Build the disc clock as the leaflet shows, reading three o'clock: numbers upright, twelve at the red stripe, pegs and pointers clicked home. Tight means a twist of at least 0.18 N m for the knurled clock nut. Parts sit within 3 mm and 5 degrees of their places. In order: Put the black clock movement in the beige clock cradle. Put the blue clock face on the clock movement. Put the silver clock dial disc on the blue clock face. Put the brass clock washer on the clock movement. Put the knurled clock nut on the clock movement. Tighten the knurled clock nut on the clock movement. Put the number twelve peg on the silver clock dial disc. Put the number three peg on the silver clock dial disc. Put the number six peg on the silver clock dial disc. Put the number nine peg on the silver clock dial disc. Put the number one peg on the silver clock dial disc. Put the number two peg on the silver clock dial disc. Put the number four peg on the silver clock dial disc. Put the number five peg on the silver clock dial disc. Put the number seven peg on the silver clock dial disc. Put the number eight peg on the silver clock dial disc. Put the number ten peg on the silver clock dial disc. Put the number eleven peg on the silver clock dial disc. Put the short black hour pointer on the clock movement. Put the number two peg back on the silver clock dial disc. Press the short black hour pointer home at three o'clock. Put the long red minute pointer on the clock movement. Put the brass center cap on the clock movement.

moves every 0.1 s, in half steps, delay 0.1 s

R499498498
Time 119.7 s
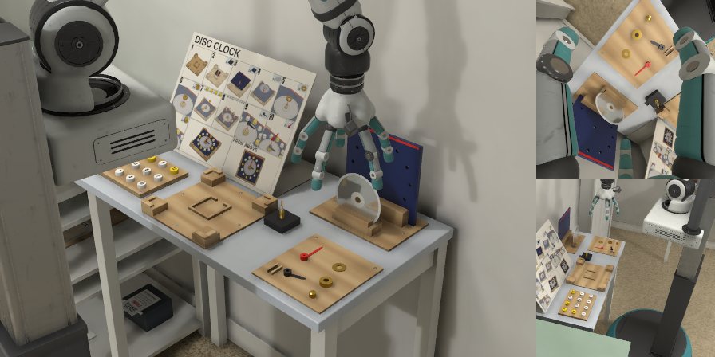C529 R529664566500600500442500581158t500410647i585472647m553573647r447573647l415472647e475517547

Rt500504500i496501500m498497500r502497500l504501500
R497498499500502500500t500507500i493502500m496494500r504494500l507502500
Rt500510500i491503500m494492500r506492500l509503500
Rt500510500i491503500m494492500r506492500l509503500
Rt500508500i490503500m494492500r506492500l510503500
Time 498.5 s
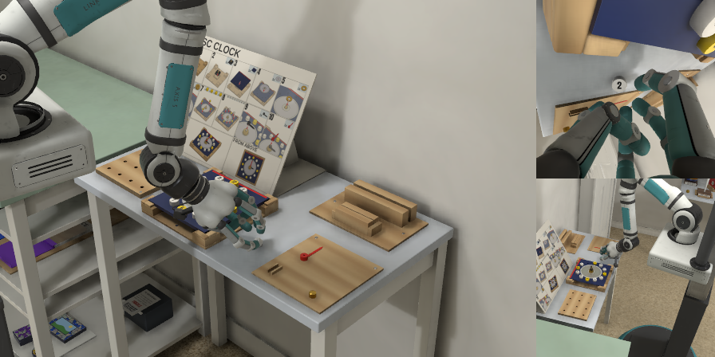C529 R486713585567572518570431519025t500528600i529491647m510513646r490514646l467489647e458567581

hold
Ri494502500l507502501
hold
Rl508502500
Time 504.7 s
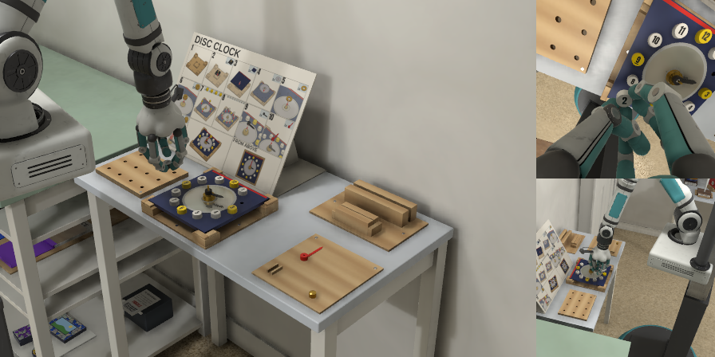C529 R436695630502600506521505402025t500528600i517497648m510513646r490514646l484495647e416538594

R438500552487536511500
R442510546492516507500
R452524538499498503500
R467548527503494501500
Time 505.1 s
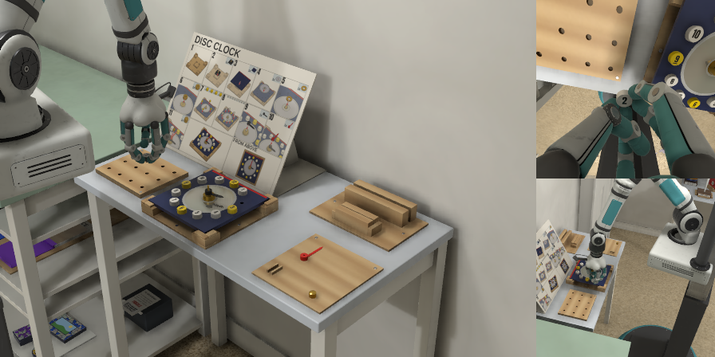C529 R424698640498600499507499400025t500528600i517497648m510513646r490514646l484495647e410542602

R479568518502496499500
R489568506
R496552499
R501526497
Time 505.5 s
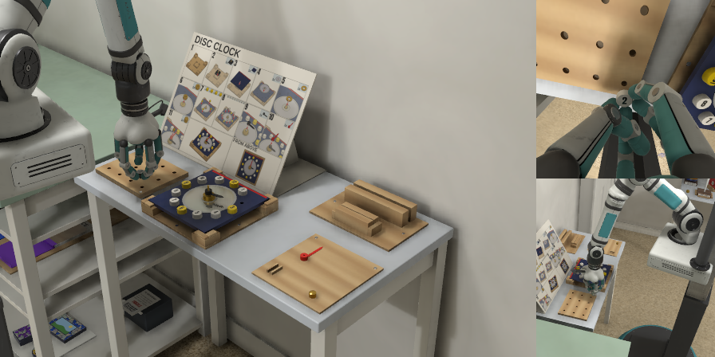C529 R421712643498600500508500400025t500528601i517497648m510513646r490514646l484495647e411553612

hold
hold
R499498498
hold
R497502499497500499500
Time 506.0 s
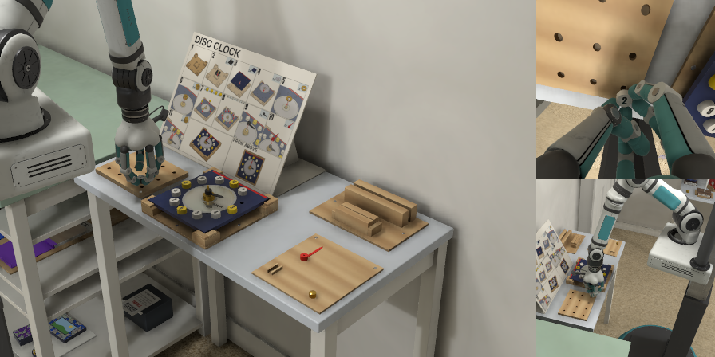C529 R421713643498600500508500400025t500528600i517497648m510513646r490514646l484495647e411554612

R497506499496500495500
R497508499495500491500
R498506501495500491500
R497506499
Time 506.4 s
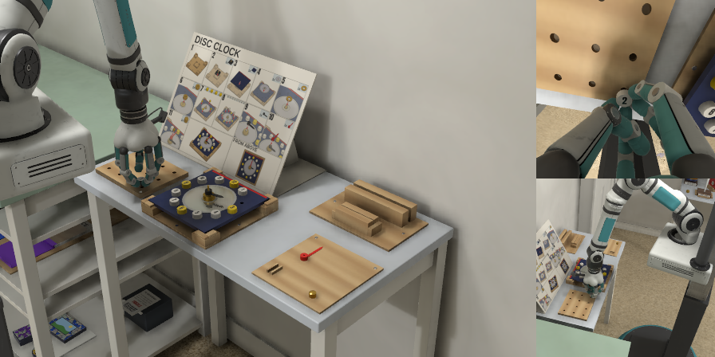C529 R421715643502600497508496400025t500528601i517497648m510513646r490514646l484495647e409556614

R499506498
R499504498
R499504498
R499504498
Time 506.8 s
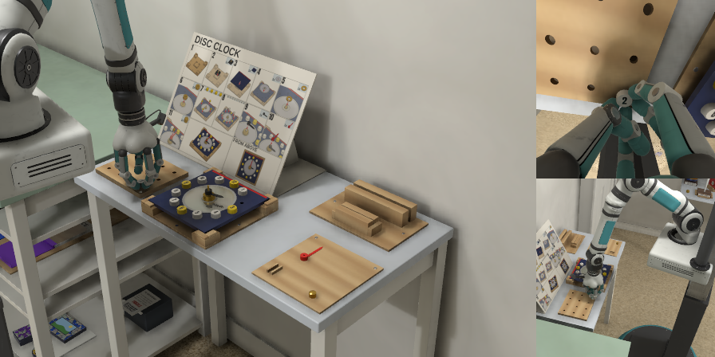C529 R420716643504600496508496400025t500528600i517497648m510513646r490514646l484495647e409557615

R499504498
hold
hold
Ri506498500l494498500
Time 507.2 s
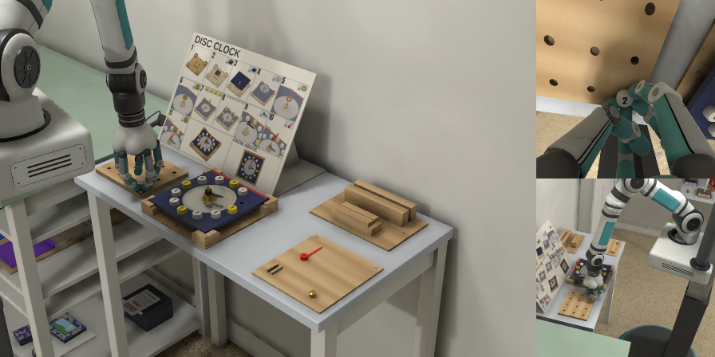C529 R420717644503600496508496400025t500528600i517497648m510513646r490514646l485496647e409557616

hold
Rt500500499i506498500l494498500
Ri506498499l494498499
Ri506498499l494498499
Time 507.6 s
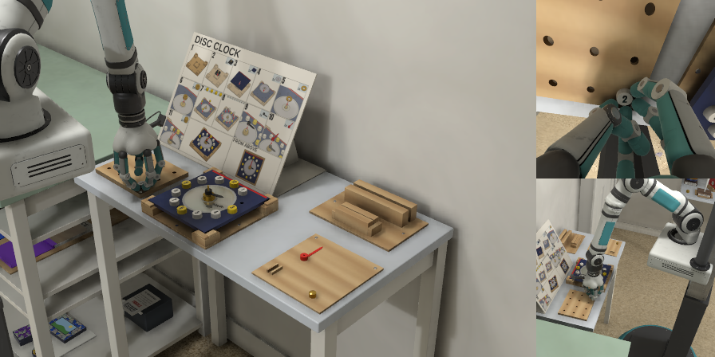C529 R420717644503600496508496400025t500528600i522495647m510513646r490514646l481494646e409557616

Ri506498499l494498499
Ri508497500l491497501
Rt500500501i508496501l491496502
Ri507496501l492497502
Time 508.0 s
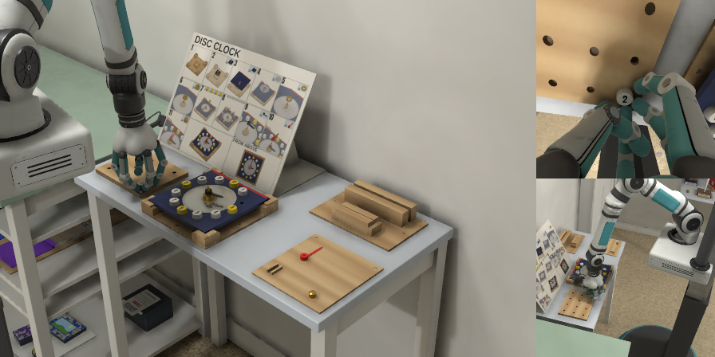C529 R420717644504600496508496400025t500528599i529493646m510513646r490514646l473492645e409557616

Rl489496502
Rl488495502
Rl487495503
hold
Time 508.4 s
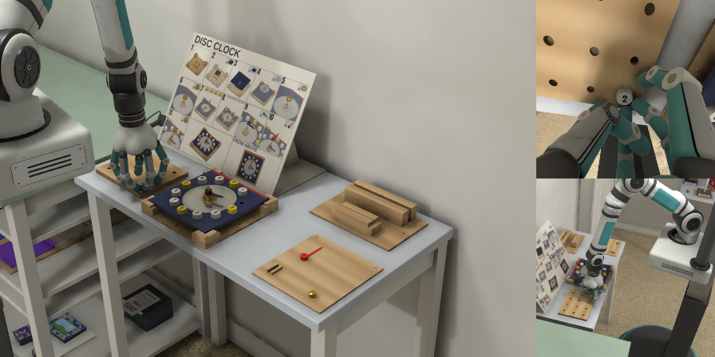C529 R421717644503600496508496400025t500528600i535489647m510513646r490514646l466489646e409557615

R499494496l494498503
R499486496l498499502
R499476498l504502501
R501468497500496500500l506503499
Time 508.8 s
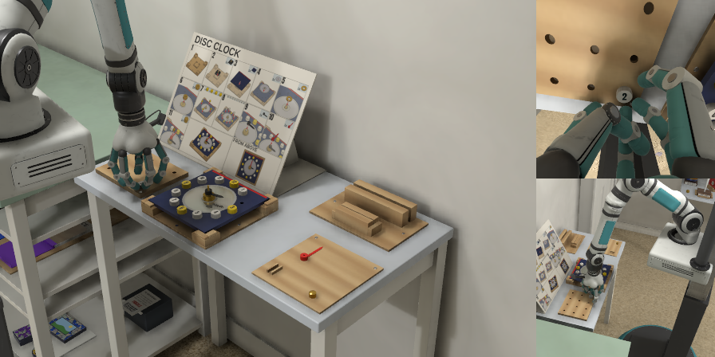C529 R420715643503600496508496400025t500528600i535489647m510513646r490514646l461487649e408555614

R501474497500470500500l505502498
R499482498499442503500
R499488498499426504500
R501488497499422504500
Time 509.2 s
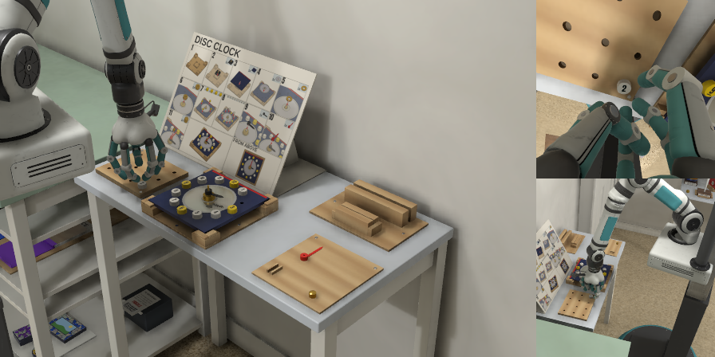C529 R420710643503600496537495407025t500528600i535489647m510513646r490514646l467489647e408552612

R501490497499420504500
R499490496499418504500
R499490496501418502500
R499490498501418502500
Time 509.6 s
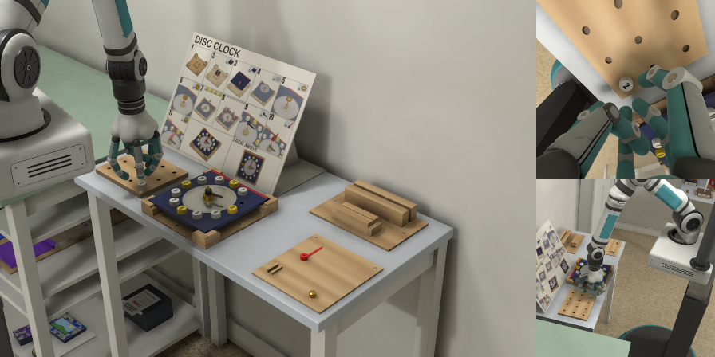C529 R420708643502600498584497445025t500528600i535489647m510513646r490514646l467489647e408550610

R499490498501418504500
R501490497501418504500
R501490497501418502500
R499490498501418502500
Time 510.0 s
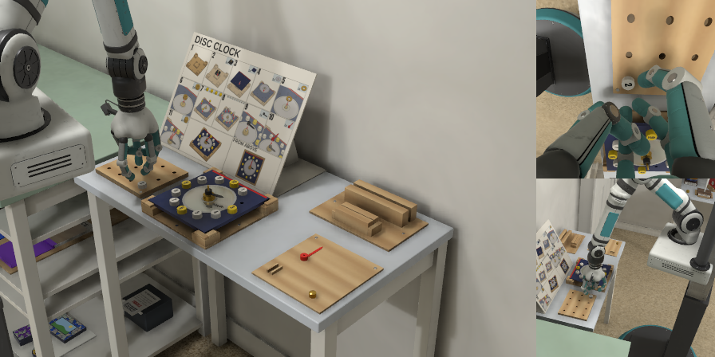C529 R421707643501600499600499504025t500528600i535489647m510513646r490514646l467489647e408548609

R499488498501426502500
R499488498501436502500
R499492496500462500500
hold
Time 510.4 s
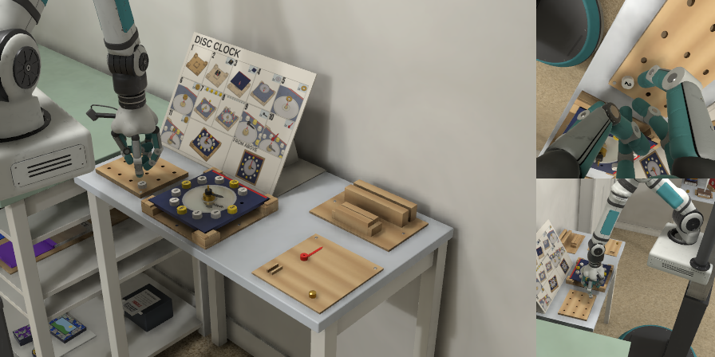C529 R421705644500600500585500552025t500528600i535489647m510513646r490514646l467489647e408547608

R499498498500498500500
hold
hold
hold
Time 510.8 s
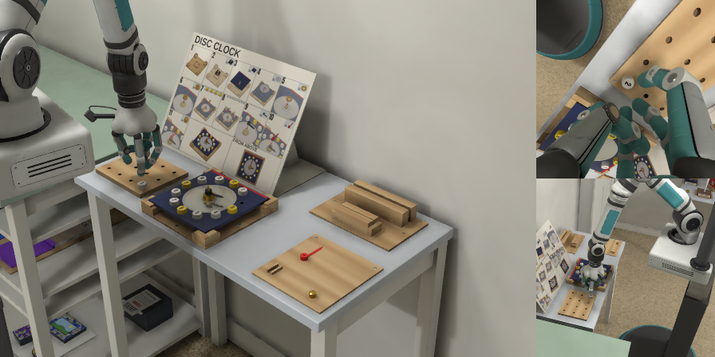C529 R420704644500600500584500554025t500528600i535489647m510513646r490514646l467489647e408547608

hold
Ri508497500m503505500r496505500l492497500
hold
Ri508497500m503505500r496505500l492497500
Ri507497500m504505500r496505500l491497500
Rm504505499r496505499
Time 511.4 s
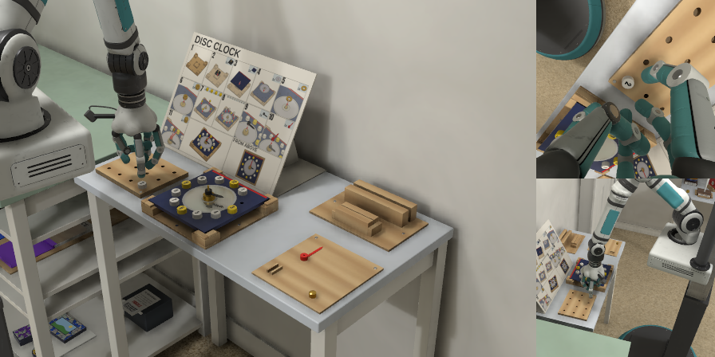C529 R420704644500600500584500554032t500528600i543486647m513518646r486518646l459486647e408547608

Rm504505499r496505499
Rm504506499r496507500
Rm505507501r495508501
Rm506508501r494508501
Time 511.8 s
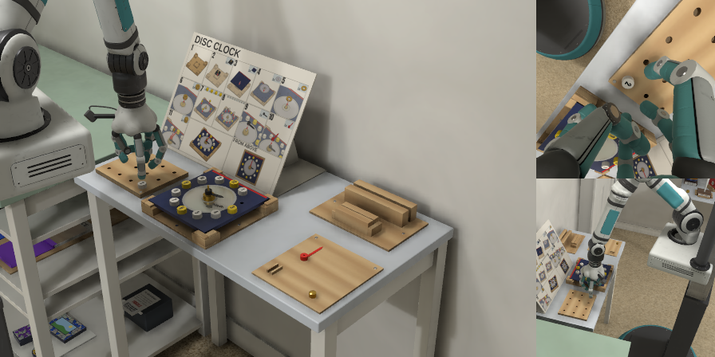C529 R420704644500600500584500554043t500528600i547485647m518524645r482525645l453485647e408547608

Rm506508501r494508501
Rm506508501r494508501
Rm506508501r494508501
Rt500496512m505508500r495506500
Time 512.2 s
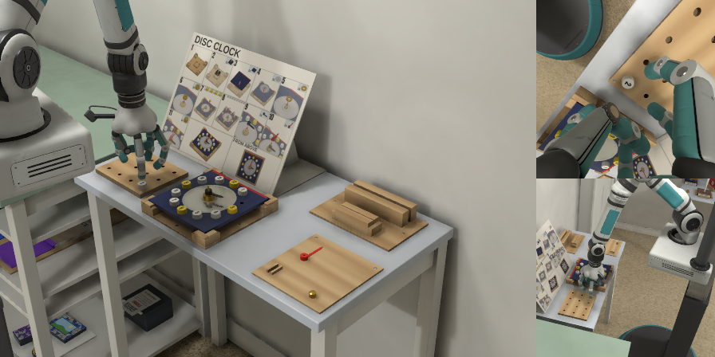C529 R420704644500600500584500554058t500528601i547485647m524533647r475535647l453485647e408547608

Rt500486526
Rt500485526m502503500
Rt500488512m501501500
Rt500488507
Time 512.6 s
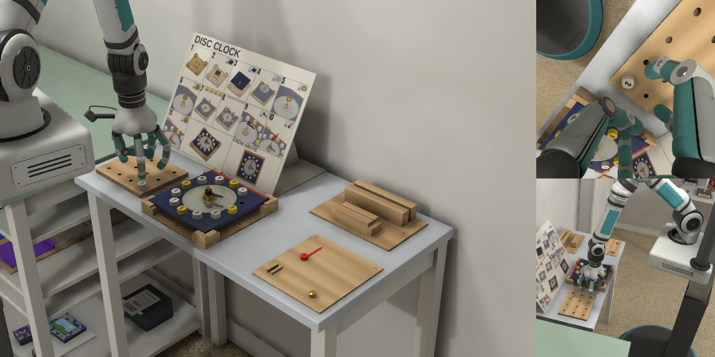C529 R420704644500600500584500554059t500515626i547485647m528540647r471539647l453485647e408547608

Rt500490504
Rt500490504
Rt500490504
Rt500490504
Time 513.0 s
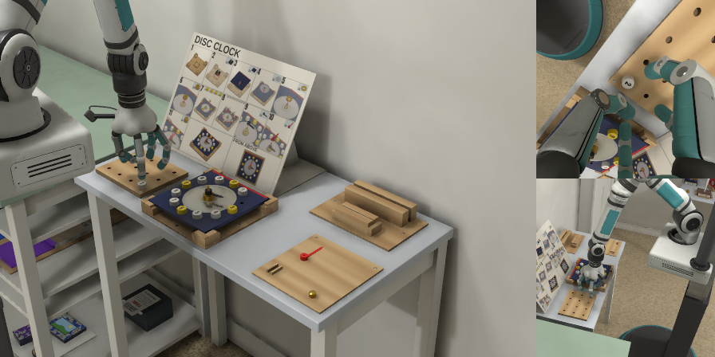C529 R420704644500600500584500554051t500503631i547485647m529540647r471539647l453485647e408547608

Rt500490503
Rt500490503
Rt500490502
Rt500490502
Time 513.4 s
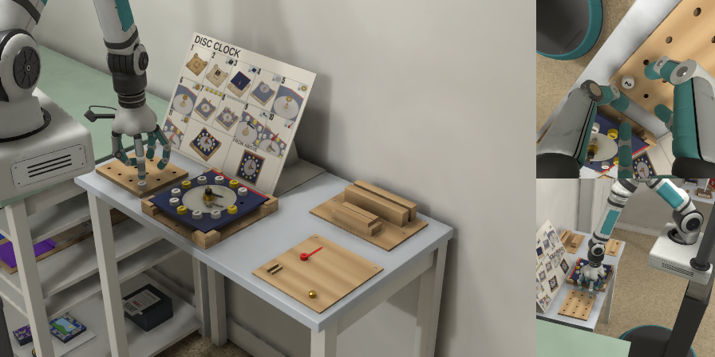C529 R420704644500600500584500554056t500490635i547485647m529540647r471539647l453485647e408547608

Rt500465511i498501500m499498500r501499500l502501500
R499502498t500437511i494502500m497496500r503496500l505502500
R499506498t500449507i491503500m495493500r505493500l509503500
R499508498t500475500i490504500m494491500r507491500l511503500
